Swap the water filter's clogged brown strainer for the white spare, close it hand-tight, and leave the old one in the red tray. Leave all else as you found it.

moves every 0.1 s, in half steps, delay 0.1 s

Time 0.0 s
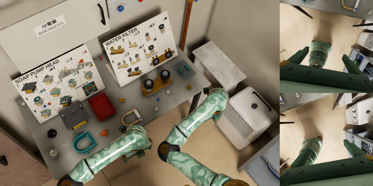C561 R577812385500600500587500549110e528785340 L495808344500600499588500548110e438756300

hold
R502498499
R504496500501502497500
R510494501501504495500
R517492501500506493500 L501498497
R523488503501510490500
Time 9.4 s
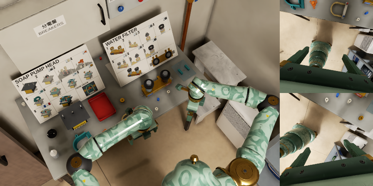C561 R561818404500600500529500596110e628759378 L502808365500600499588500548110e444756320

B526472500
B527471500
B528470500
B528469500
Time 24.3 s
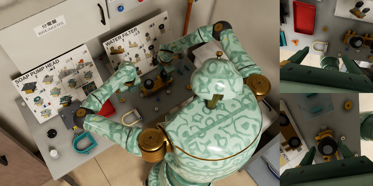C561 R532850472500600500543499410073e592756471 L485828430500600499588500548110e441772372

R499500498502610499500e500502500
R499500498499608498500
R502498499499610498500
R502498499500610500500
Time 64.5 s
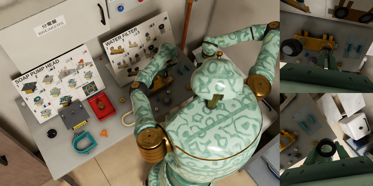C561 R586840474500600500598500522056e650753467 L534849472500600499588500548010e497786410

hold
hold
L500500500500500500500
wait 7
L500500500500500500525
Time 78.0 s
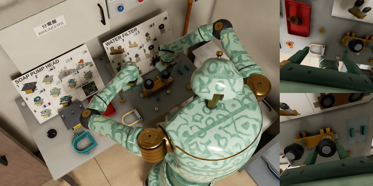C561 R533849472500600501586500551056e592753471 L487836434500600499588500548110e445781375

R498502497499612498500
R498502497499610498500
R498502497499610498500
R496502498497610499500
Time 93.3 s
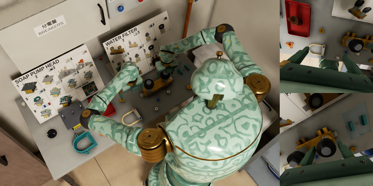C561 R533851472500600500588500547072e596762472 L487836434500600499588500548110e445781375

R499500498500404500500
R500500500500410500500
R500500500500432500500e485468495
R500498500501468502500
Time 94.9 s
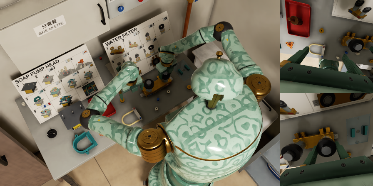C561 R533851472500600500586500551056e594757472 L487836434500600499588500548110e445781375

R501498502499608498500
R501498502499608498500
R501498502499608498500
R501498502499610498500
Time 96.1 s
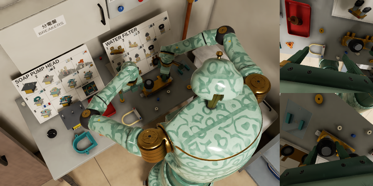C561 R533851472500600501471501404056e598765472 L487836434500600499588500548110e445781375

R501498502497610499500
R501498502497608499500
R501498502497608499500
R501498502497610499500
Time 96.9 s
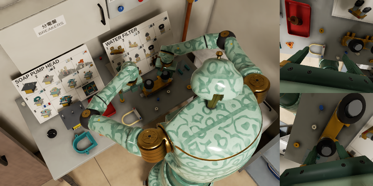C561 R532851472500600501405500533056e601773472 L487836434500600499588500548110e445781375

R501498502499608498500
R501498502499608498500
R501498502499600498500
R502498503499582498500
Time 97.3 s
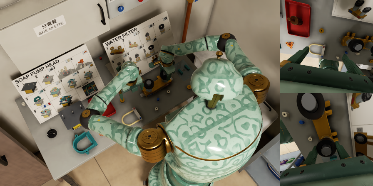C561 R532851472499600501457499590056e603777471 L487836434500600499588500548110e445781375

R502496503498564497500
R502496503498550497500
R502496503498540497500
R502496503499534498500
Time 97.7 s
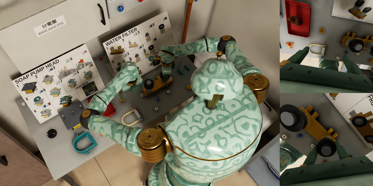C561 R532851472499600501500499600056e604781470 L487836434500600499588500548110e445781375

R500496504499526498500
hold
hold
hold
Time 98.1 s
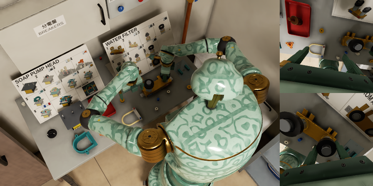C561 R532851472499600501512499599056e604782470 L487836434500600499588500548110e445781375

R500500500500500500500
hold
hold
hold
R500500500500500500520
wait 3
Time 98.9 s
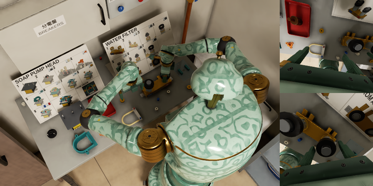C561 R532852472499600501512499599076e603782470 L487836434500600499588500548110e445781375

R502494499500500500534
R501482502499502498500
R501466502497504499500
R500448500
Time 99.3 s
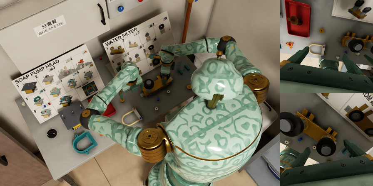C561 R533850472500600501512499599110e604781470 L487836434500600499588500548110e445781375

R507436500
R523424500500498500500
R545426497500496500500
R568440497500494500500
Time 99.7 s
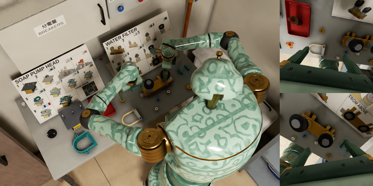C561 R535837472500600500513500599110e607774473 L487836434500600499588500548110e445781375

R579458495499494498500
R576470494499494498500
R561478496
R545484497499496498500
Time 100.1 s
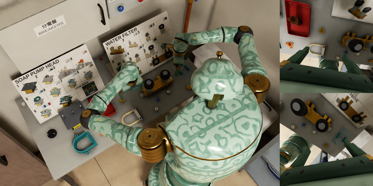C561 R549827472499600501509500600110e622768474 L487836434500600499588500548110e445781375

R528490497499496498500
hold
hold
hold
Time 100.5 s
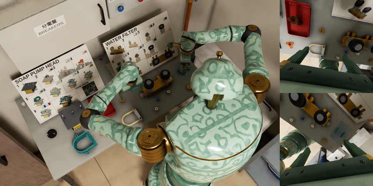C561 R556825471500600500507500600110e628766473 L487836434500600499588500548110e445781375

hold
R502498499
hold
hold
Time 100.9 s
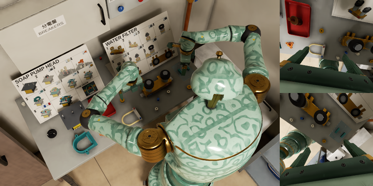C561 R556825471500600500507500600110e628766474 L487836434500600499588500548110e445781375

hold
hold
hold
hold
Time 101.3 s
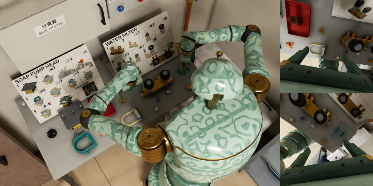C561 R556825471500600500507500600110e628766474 L487836434500600499588500548110e445781375

done
